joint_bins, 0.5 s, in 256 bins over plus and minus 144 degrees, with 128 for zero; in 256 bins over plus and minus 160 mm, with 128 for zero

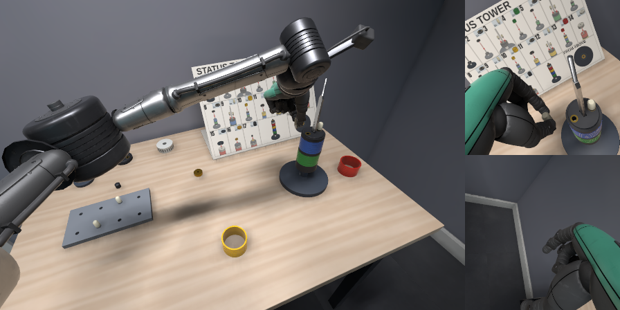R joints 89 74 -55 57 86 -74 -21, 554 -620 1012, 0 -1 -100, 100 0 0, 49, tips 15 3 124, 15 90 125, 6 43 74, -10 40 66, -22 39 60. L joints 92 21 -72 90 44 -92 96, 622 12 980, 14 -25 -96, -87 -50 0, 0, tips 17 -37 125, 16 -59 126, 6 -44 65, -10 -42 58, -22 -41 52. Torso joints 201. Base. Head 16 31. Camera 164 24 1257, 72 24 -65, 27 -96 -5

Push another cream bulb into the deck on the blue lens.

128 128 128 128 128 128 128 128 128 128 128 128 128 128 128 128 128 128 128 128 128 128 128 128 126 127 126 127 129 128 0 128 128 128 128 128 128 128 128 128 128 128 128 128 128 128 128 128 128 128 128 128
